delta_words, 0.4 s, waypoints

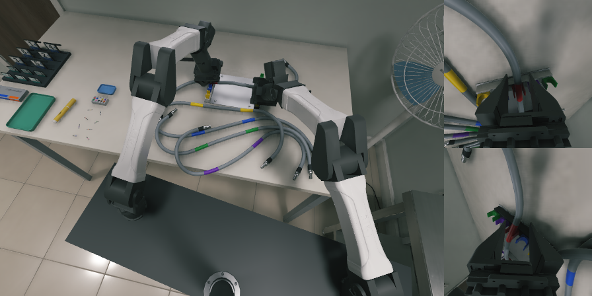R 191 666 594, -16 73 66, -10 66 -75, 44. L -77 673 669, 26 95 17, 17 -22 96, 38. Camera 707, 0 89 46, 100 0 0

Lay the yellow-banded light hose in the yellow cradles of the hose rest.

R left 22 up 67 near 15 tipaway 1 ccw 2 open 6 L left 2 up 51 near 14 tipaway 0 open 12
